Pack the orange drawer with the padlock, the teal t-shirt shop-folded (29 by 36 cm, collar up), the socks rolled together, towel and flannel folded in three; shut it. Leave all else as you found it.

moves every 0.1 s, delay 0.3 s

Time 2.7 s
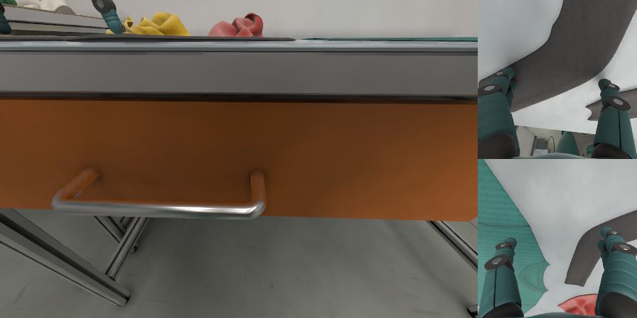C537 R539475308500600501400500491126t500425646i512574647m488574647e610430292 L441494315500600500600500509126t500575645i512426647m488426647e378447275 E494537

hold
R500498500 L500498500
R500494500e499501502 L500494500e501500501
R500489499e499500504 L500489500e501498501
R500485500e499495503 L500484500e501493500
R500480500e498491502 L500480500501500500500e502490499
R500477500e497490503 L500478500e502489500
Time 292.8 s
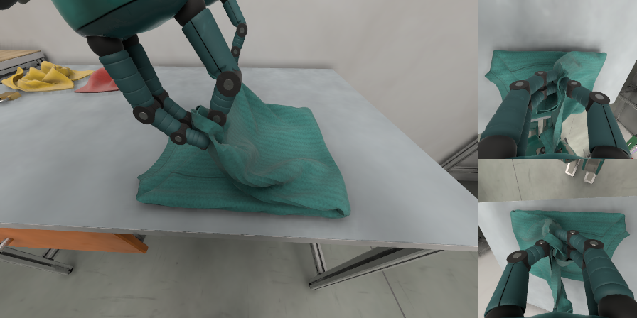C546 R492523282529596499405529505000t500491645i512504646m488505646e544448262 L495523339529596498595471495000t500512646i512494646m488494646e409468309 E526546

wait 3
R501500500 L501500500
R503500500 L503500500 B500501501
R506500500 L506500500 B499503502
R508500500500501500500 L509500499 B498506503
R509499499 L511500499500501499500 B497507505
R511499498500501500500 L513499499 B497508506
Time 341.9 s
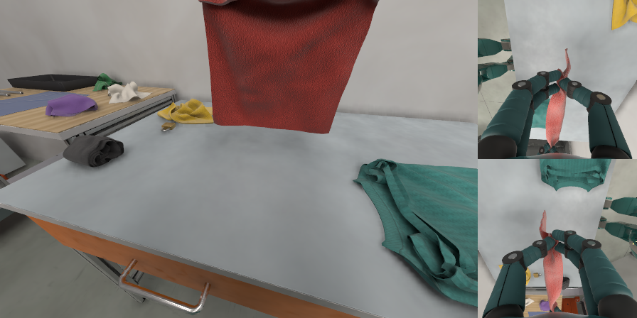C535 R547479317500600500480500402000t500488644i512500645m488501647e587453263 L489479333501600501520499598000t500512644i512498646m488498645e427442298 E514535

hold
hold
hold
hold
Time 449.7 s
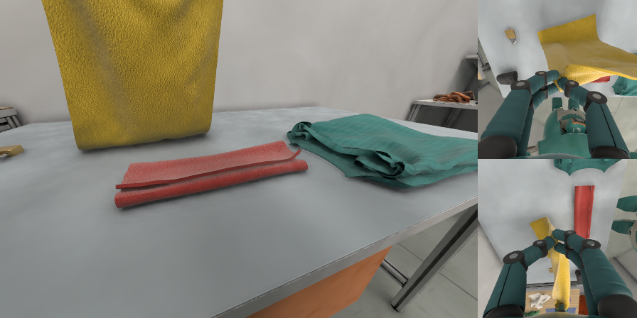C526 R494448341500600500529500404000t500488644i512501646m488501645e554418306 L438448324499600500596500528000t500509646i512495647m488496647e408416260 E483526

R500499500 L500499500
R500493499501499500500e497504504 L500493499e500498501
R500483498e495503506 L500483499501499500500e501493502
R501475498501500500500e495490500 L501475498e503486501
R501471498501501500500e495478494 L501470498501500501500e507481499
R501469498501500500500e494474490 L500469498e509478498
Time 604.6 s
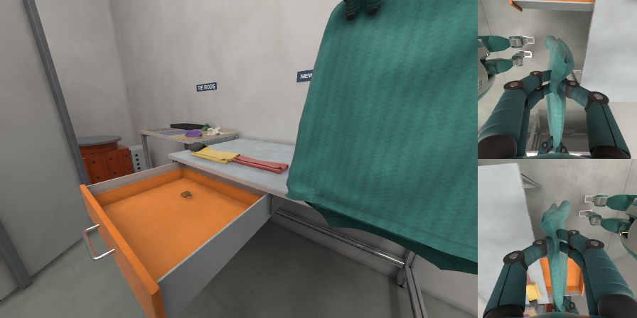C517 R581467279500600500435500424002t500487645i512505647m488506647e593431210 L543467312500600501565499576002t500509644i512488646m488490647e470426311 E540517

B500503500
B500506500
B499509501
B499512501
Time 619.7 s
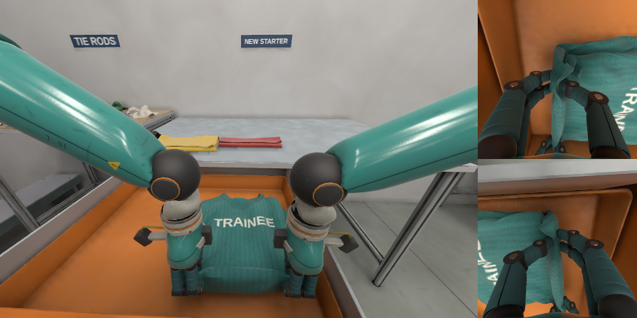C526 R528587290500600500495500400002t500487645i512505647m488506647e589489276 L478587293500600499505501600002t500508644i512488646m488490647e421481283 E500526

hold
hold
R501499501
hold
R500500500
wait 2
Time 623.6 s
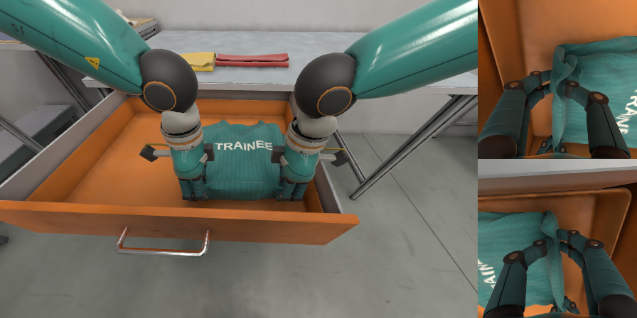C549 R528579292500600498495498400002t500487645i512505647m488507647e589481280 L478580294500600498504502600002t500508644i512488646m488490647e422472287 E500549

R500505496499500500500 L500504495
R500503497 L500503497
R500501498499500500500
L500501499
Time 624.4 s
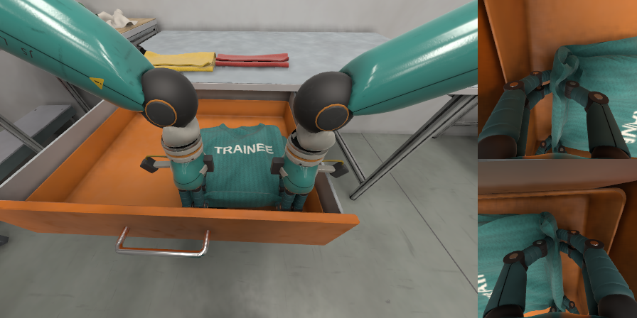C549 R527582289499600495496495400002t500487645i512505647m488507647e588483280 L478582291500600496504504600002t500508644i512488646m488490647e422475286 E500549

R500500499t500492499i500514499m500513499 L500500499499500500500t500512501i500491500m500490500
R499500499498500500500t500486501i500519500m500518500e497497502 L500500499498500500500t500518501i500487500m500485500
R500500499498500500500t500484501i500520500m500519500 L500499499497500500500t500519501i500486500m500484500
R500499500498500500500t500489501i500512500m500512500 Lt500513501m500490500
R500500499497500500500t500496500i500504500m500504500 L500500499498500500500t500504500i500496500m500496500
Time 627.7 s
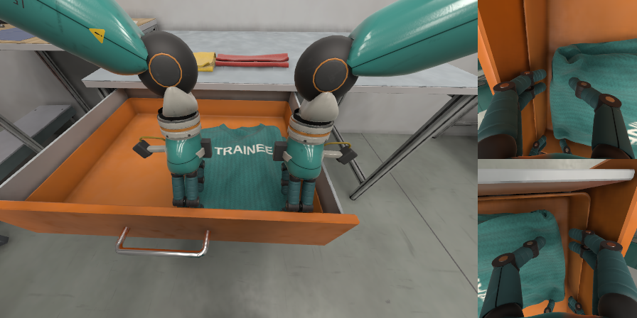C549 R527574286499598478495478403036t500473645i512525646m488526647e589479281 L478574288499598478504522597035t500527646i512475647m488474647e420472286 E500549

R500474507503500500500 L500474507504500500500
R501468509504499500500 L501467509505500500500i500501500
R501463510505499500500e506472502 L501462510505500499500e494469500
R500461510505500499500 L499461509505500499500
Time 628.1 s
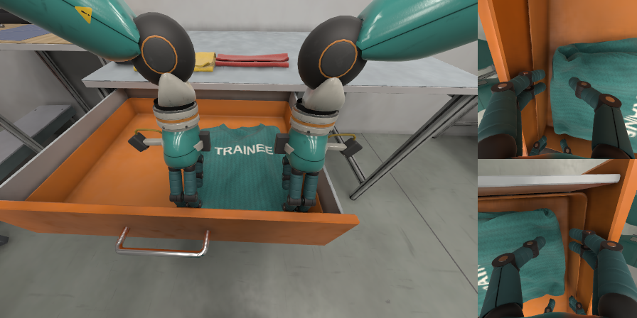C549 R527565288499598482495482402036t500473645i512526646m488526647e591474281 L478565290499598482504518598036t500527646i512473646m488474647e418467287 E500549

R501462509504500499500 L496462509504499500500
R502464507503499500500 L493464509503497501500
R504464507503499500500 L488464510503496500500
R506464507503499500500 L481464509502496500500
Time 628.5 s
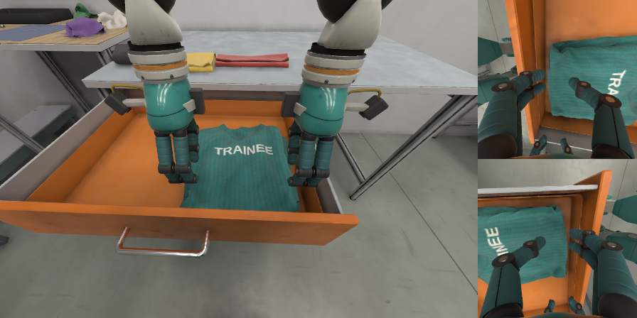C549 R528551292500599488496488401036t500473645i512526646m488526647e593463282 L477551294500599489503511599036t500527646i512474646m488474647e415454286 E500549

R507465507502499500500 L475465509502496500500
R508466507502500500500e509476494 L471466508503496501500
R509467506503500500500 L468468508503496501500
R510468505503499500500 L466469509502496500500
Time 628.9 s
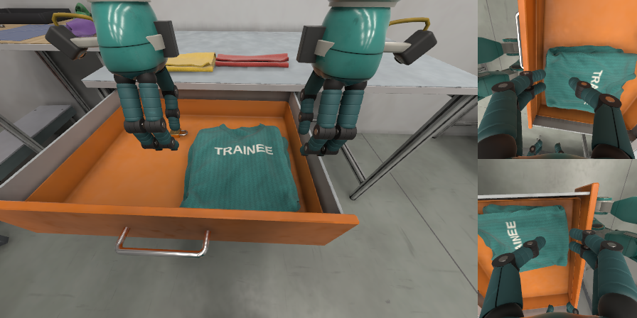C549 R530535295500600493497493400036t500473645i512526646m488526647e598453279 L470535298501600493497507600035t500527646i512474646m488474647e405443281 E500549

R510470504502499500500 L465470510502496500500e475481476
R510472504502499499500 L465472509503496501500
R509474503502499499500 L466474510503495501500
R509476501502500500500 L467476511502495501500
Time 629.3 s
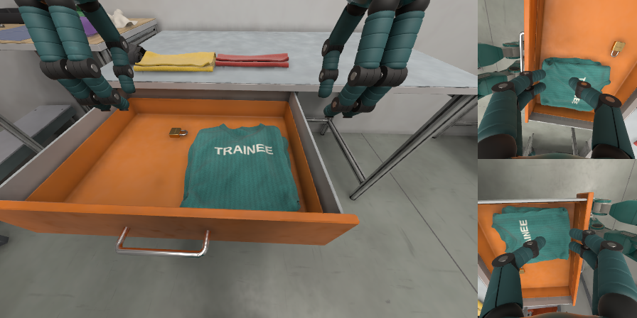C549 R535519298500600497498497400036t500473645i512526646m488526647e603444276 L453519303501600498490502599035t500527646i512474646m488474647e393434271 E500549

R508478500 L468478512503494501500
R508479500 L468479512503492501500
R508479500 L467480512503492502500
R508480500e505488492 L466480513503492502500
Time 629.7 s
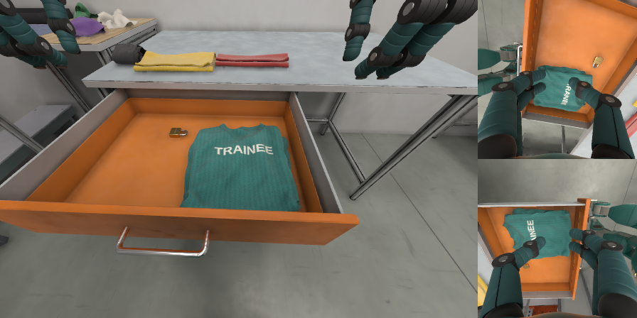C549 R538510298500600500498500400036t500473645i512526646m488526647e606438272 L440510307500600502483498598035t500527646i512474646m488474647e384430261 E500549

R508482500e504488492 L465481515503492502500
R508483500 L464482515503492502500
R508483500 L463484515504491502500
R508485500 L463486515504492502500
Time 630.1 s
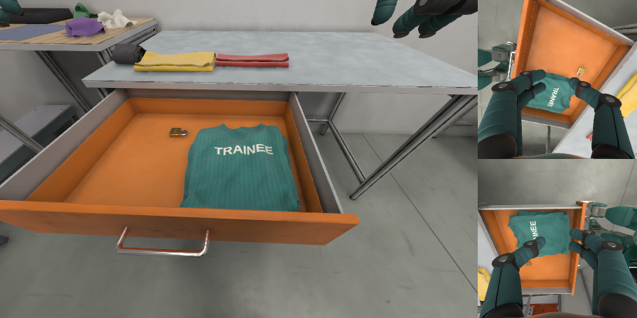C549 R542500298500600500498500400036t500473645i512526646m488526647e609434268 L423500314497600506469493595035t500527646i512474646m488474647e379428253 E500549

R508487501 L464487514503493501500
R507489500 L467489513502493501500
R505492500 L474492511502494502500e499497496
R504495500 L482495508502496501500
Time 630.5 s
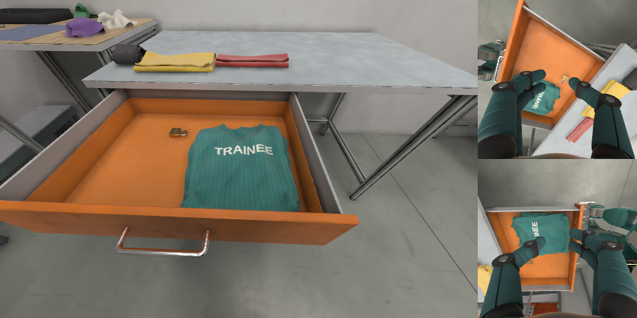C549 R545494298500600500498500400036t500473645i512526646m488526647e611431265 L409494320494599510459488591035t500527646i512474646m488474647e376428248 E500549

L491497504
L497500501
R500500500
hold
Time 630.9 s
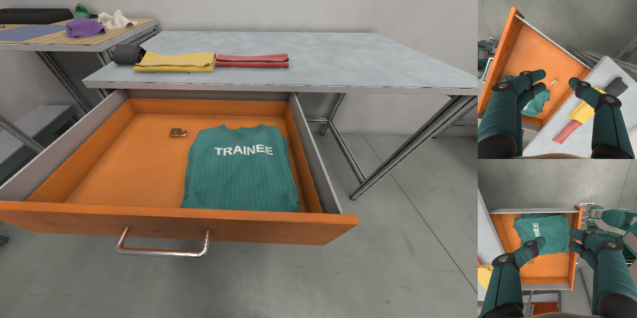C549 R547492298500600500498500400036t500473645i512526646m488526647e612430263 L400492323492599512454486588035t500527646i512474646m488474647e375428247 E500549

R500500500 L500501500
R500506501499499500500e501512506 L500507501499500501500e498509503
R500515501498499500500e504529513 L500516501e494522507
R500523501498500500500e506543518 L500524501498500500500e491534507
R500524501e506547517 L499524501e490539505
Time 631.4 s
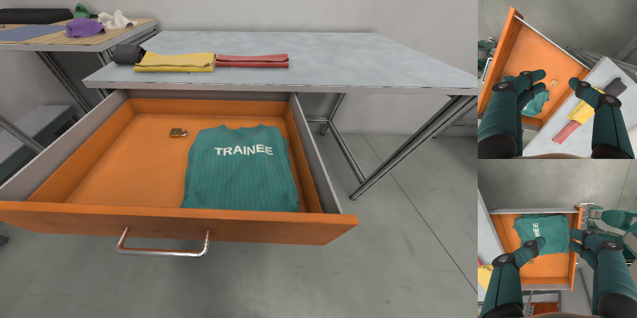C549 R547492298500600500499500400036t500473645i512526646m488526647e613432264 L400492324492599512454486588035t500527646i512474646m488474647e375429248 E500549

R500525500500500500500e505546515 L499525500e491538503
R500524499e504543513 L499524499e492536502
R501523499e503540511 L500522499e494534502
R500519500e501535510 L500518500e495531502
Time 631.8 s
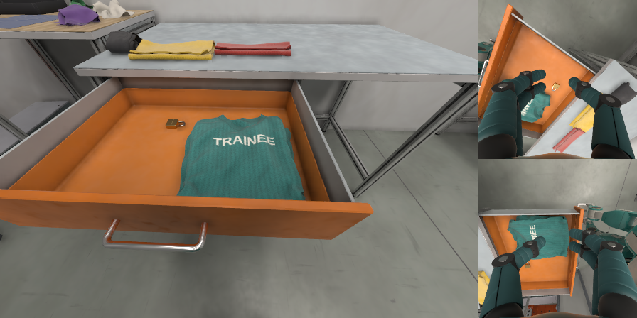C549 R547492299500600497499497400036t500473645i512526646m488526647e615439272 L400493325492599510454488588035t500527646i512474646m488474647e371433251 E500549

R500516500e500530509 L500515500e497526502
R500518500501500500500e500531508 L500517499500500501500e497525501
R500519499e500532508 L500518499501500501500e497527501
R500518500e499531508 L500518500e497527501
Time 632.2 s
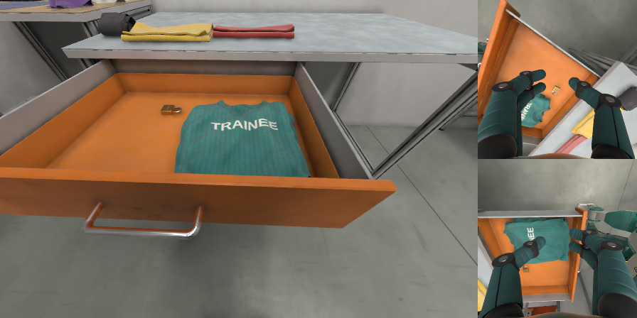C549 R547489301500600497499497400036t500473645i512526646m488526647e616443278 L400489326492599510454487588035t500527646i512474646m488474647e369434254 E500549

R500518500e499530507 L499517500e498526501
R500520500501500500500e498533507 L499519500e498526501
R500519500e497533508 L500518500501500500500e498527501
R500514500e496530508 L500514500e498526501
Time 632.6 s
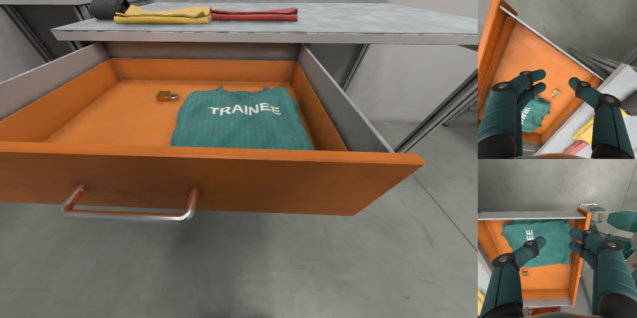C549 R547486302500600499499499400036t500473645i512526646m488526647e616445283 L400486328492599511454486588035t500527646i512474646m488474647e368434256 E500549

R500508500e496523507 L500508500e499519502
Re497512504 L500502500e499510501
hold
hold
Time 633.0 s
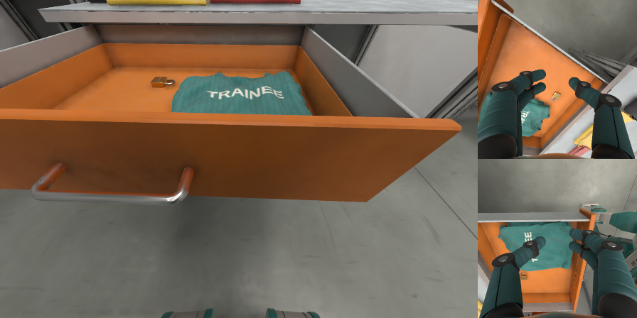C549 R547483303500600500499500400036t500473645i512526646m488526647e615450287 L400484328492599512454485588035t500527646i512474646m488474647e367437257 E500549

hold
hold
E503496
E514477
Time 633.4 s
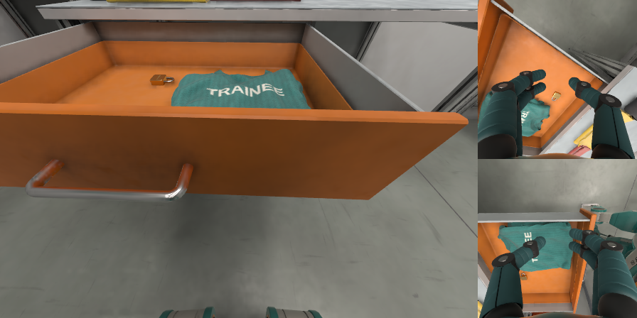C549 R547484303500600499499499400036t500473645i512526646m488526647e615451287 L400484328492599512454485588035t500527646i512474646m488474647e367437257 E500549

E532446
R500500500 E552413
E567389
E572380
E567389
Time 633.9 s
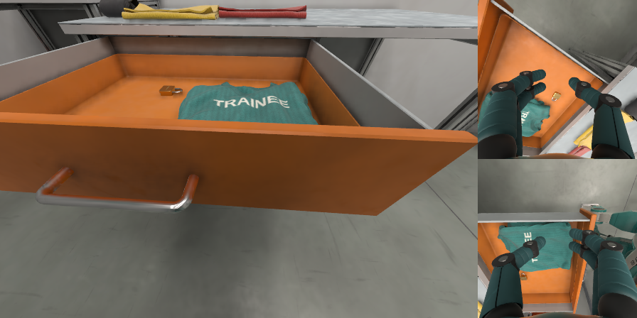C538 R555488295500600499487499401036t500473645i512526646m488526647e621456271 L412488337493599513464485592035t500527646i512474646m488474647e371442270 E506538

E551415
hold
hold
hold
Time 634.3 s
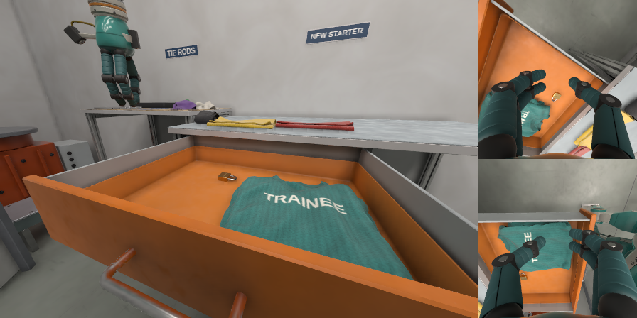C513 R572500276500600499462499408036t500473645i512526646m488526647e629468236 L445500354497599514490485598035t500527646i512474646m488474647e388454300 E522513

hold
hold
hold
hold
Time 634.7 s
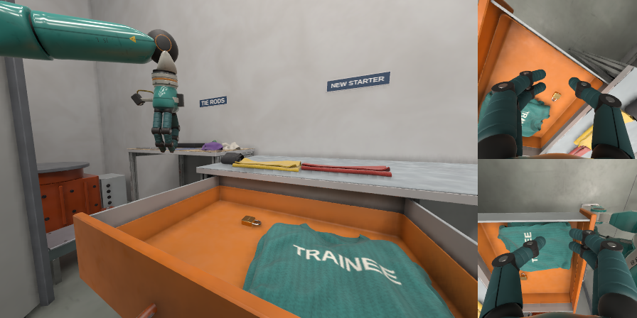C506 R575503271500600499455499411036t500473645i512526646m488526647e630471227 L454504358498599514497486599035t500527646i512474646m488474647e393457308 E526506

hold
B499503496
B498508490
B498514483
B497519478
B496524472
B495528468
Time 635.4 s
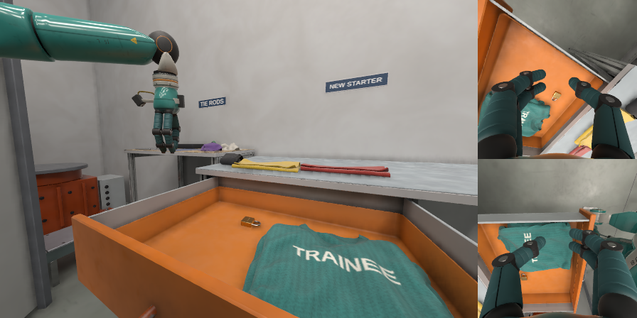C506 R575504271499600500455499411036t500473645i512526646m488526647e629471227 L454503358498599515497485599035t500527646i512474646m488474647e393457308 E526506

B495531464
B495533461
B495534458
B494535457
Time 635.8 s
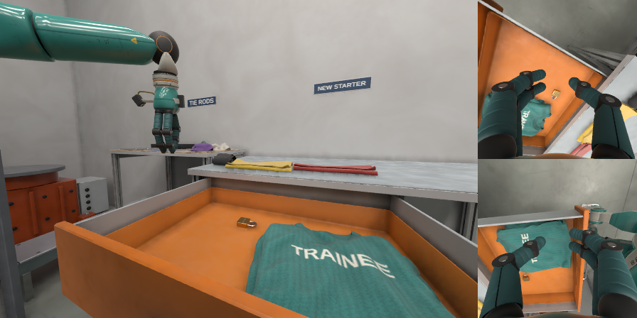C506 R575503271499600500455499411036t500473645i512526646m488526647e630471227 L454503358498599514497485599035t500527646i512474646m488474647e393457308 E526506

B494536457
B494536458
B495535459
B495533461
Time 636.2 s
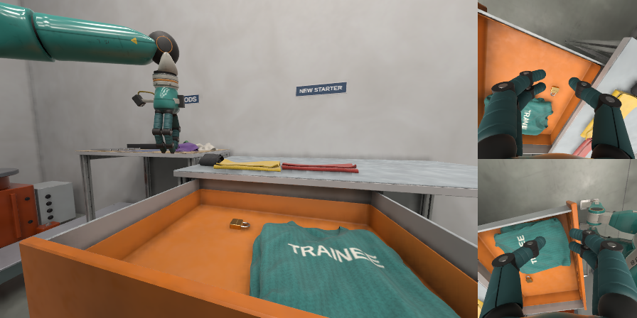C506 R575504271499600500455499411036t500473645i512526646m488526647e628471225 L454504358498599514497486599035t500527646i512474646m488474647e393457311 E526506

B495529465
B495526469
B496522474
B497517479
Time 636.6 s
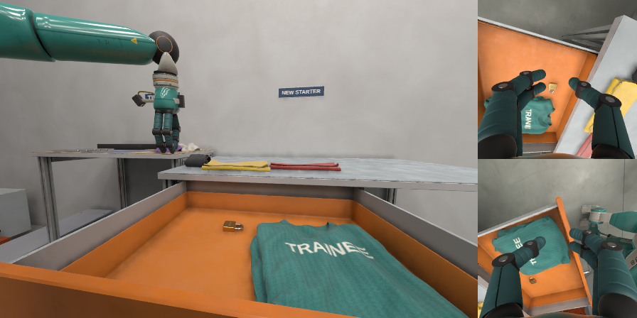C506 R575503271500600500455499411036t500473645i512526646m488526647e630471227 L454504358498599514497486599035t500527646i512474646m488474647e394457308 E526506

B498512485
B499507491
B499504496
B499506494
